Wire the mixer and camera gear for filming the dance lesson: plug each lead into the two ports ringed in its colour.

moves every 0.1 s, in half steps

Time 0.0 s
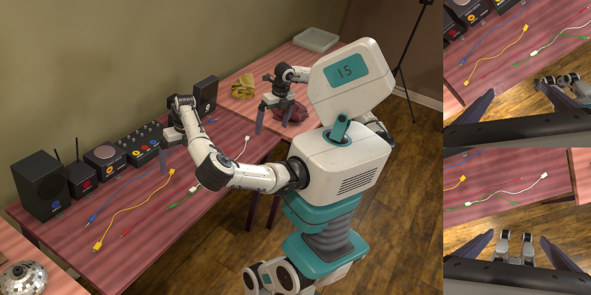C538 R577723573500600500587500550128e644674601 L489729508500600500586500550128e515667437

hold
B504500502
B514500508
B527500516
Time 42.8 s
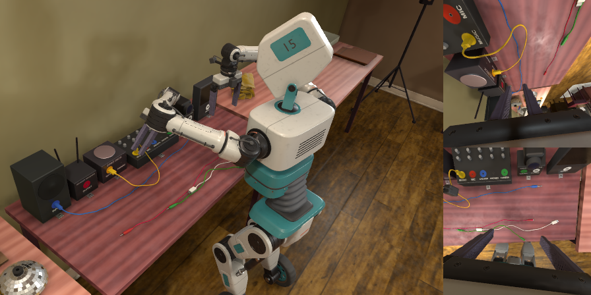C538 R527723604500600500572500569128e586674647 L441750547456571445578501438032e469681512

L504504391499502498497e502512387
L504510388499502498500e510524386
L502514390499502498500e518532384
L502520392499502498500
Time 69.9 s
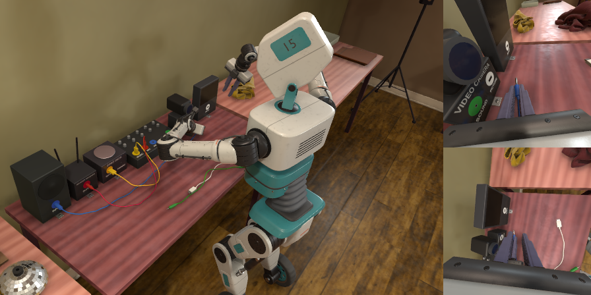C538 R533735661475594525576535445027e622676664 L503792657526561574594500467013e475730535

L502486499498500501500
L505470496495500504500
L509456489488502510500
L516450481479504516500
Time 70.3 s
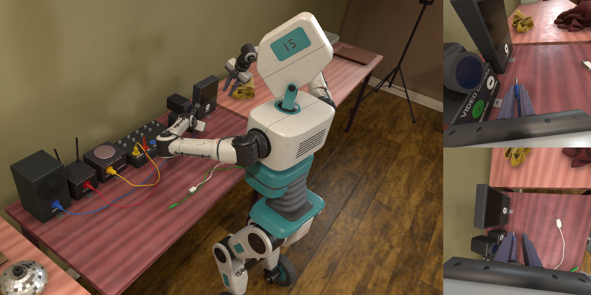C538 R533735661475594525576535445027e622676664 L504786656524565572594502466013e474724536

L513452473473504521500e493424525
L507456468470504523500
L500458463470504523500
L494460460470506523500
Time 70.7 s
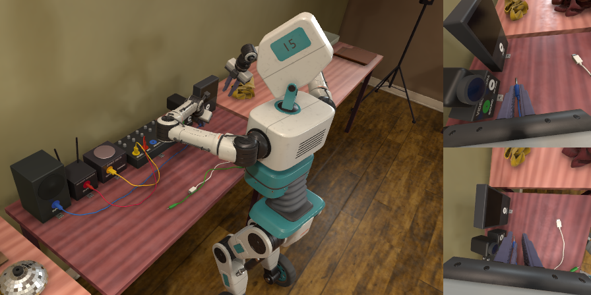C538 R533735661475594525576535445027e622676664 L505776649513582555592511462013e473709541

L487462458470508521500
L480462456470506521500
L475464453469506522500
L472466453469508522500
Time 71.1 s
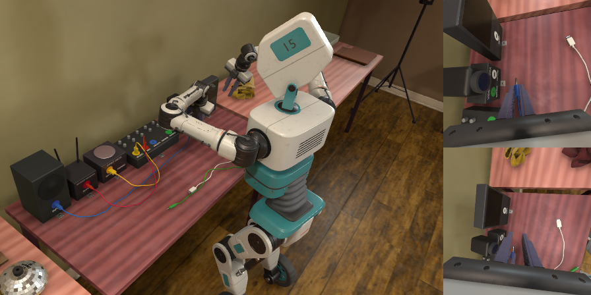C538 R533735661475594525576535445027e622676664 L501768639501594535588516454013e475697545

L465468454467508520500
L461470452467506520500e517458517
L457472453469506519500e519460518
L454474453469506519500
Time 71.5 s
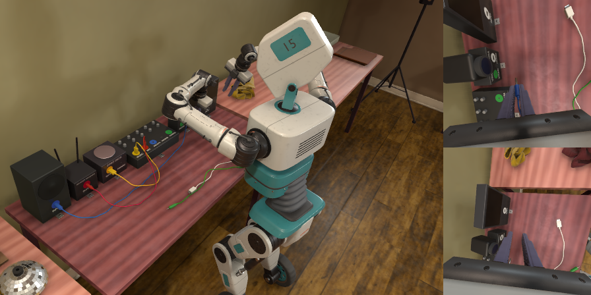C538 R533735661475594525576535445027e622676664 L493761628488598512582517446013e478688549

L452478454468508518500
L448482455466508519500
L448484458466506519500
L446486459468506518500
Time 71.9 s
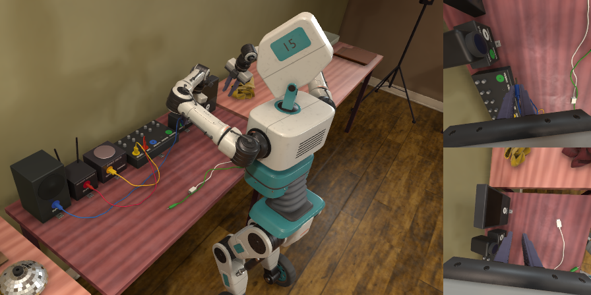C538 R533735661475594525576535445027e622676664 L482757618474596489577513437013e482685553

L445490463466506516500
L444496466466506516500e526500533
L445502471466506516500
L442504476469506516500
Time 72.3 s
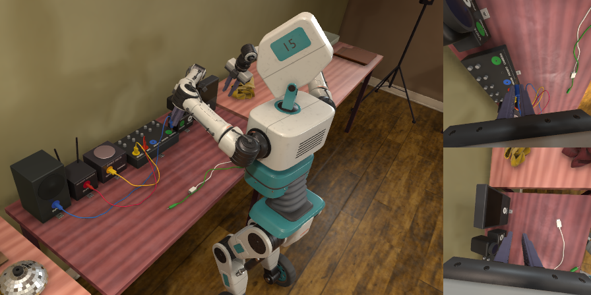C538 R533735661475594525576535445027e622676664 L469756611463587467573505432013e488685560

L433516481475506511500
L424528486485504507500
L431540494493502504500
L446544505
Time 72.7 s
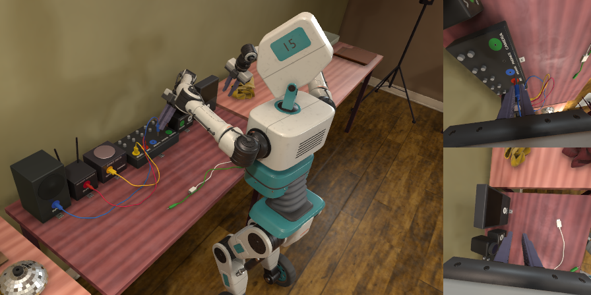C538 R533735661475594525576535445027e622676664 L454761608457579456571499430013e490693564

L468534509
L488522508
L497510503
hold
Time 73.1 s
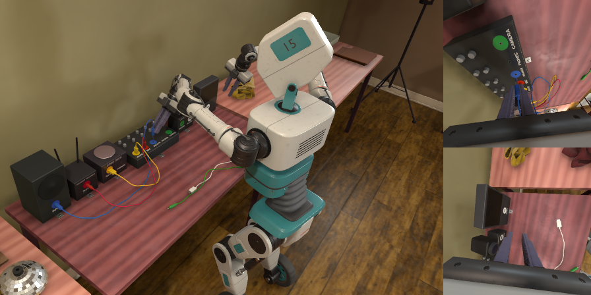C538 R533735661475594525576535445027e622676664 L450767609457579456570500429013e491697566

hold
hold
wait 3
L500502500
L500508500
